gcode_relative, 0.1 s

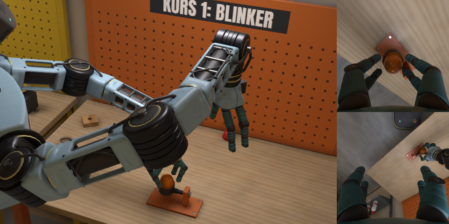R 536 -240 429, 0 0 -100, 0 100 0, 112, tips 19 -66 131, 19 66 131, -19 66 131, -19 -66 131. L 526 -5 100, 1 0 -100, 100 -8 1, 50, tips 19 34 131, 19 -32 131, -19 -33 131, -19 33 131. Base. Camera -45 -951 1067, 43 72 -55, 86 -50 2

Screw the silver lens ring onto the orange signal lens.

T1 G91 G1 X0.1 Y-0.3 Z-0.1
T2 G91 G1 X-6.5 Y15.3 Z11.4 A-0.1 B0.5 C2.5 S58.6
